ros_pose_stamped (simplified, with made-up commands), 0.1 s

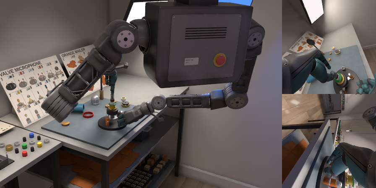R 357 167 37, 67 40 -62, -50 87 2, 5, tips 14 32 125, 15 60 126, 6 44 74, -10 40 66. L 417 200 196, 1 0 -100, -97 26 -1, 8, tips 16 -30 125, 16 -63 126, 6 -43 74, -10 -40 66. Base. Camera -975 498 738, 89 -28 -37, -29 -96 3
right_pose: {position: {x: 0.3568, y: 0.1674, z: 0.0374}, orientation: {x: -0.229, y: 0.871, z: 0.120, w: 0.417}}
right_gripper: {position: 0.0046}
right_thumb: {thumb_x: 0.0143, thumb_y: 0.0325, thumb_z: 0.1245}
right_index: {index_x: 0.0155, index_y: 0.0600, index_z: 0.1258}
right_middle: {middle_x: 0.0065, middle_y: 0.0440, middle_z: 0.0742}
right_ring: {ring_x: -0.0101, ring_y: 0.0401, ring_z: 0.0664}
left_pose: {position: {x: 0.4171, y: 0.2005, z: 0.1962}, orientation: {x: -0.608, y: 0.794, z: -0.003, w: 0.002}}
left_gripper: {position: 0.0079}
left_thumb: {thumb_x: 0.0155, thumb_y: -0.0304, thumb_z: 0.1246}
left_index: {index_x: 0.0156, index_y: -0.0635, index_z: 0.1258}
left_middle: {middle_x: 0.0062, middle_y: -0.0430, middle_z: 0.0740}
left_ring: {ring_x: -0.0099, ring_y: -0.0401, ring_z: 0.0655}
base: {forward: 0.0000, left: 0.0000, turn_left: 0.000}

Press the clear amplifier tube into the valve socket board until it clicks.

right_pose: {position: {x: 0.3550, y: 0.1634, z: 0.0236}, orientation: {x: -0.234, y: 0.875, z: 0.111, w: 0.408}}
right_gripper: {position: 0.0065}
right_thumb: {thumb_x: 0.0193, thumb_y: 0.0313, thumb_z: 0.1255}
right_index: {index_x: 0.0170, index_y: 0.0607, index_z: 0.1257}
right_middle: {middle_x: 0.0064, middle_y: 0.0439, middle_z: 0.0735}
right_ring: {ring_x: -0.0101, ring_y: 0.0401, ring_z: 0.0665}
left_pose: {position: {x: 0.4167, y: 0.2014, z: 0.1932}, orientation: {x: -0.608, y: 0.794, z: -0.002, w: -0.001}}
left_gripper: {position: 0.0010}
left_thumb: {thumb_x: 0.0145, thumb_y: -0.0352, thumb_z: 0.1246}
left_index: {index_x: 0.0156, index_y: -0.0575, index_z: 0.1258}
left_middle: {middle_x: 0.0062, middle_y: -0.0431, middle_z: 0.0742}
left_ring: {ring_x: -0.0099, ring_y: -0.0405, ring_z: 0.0651}
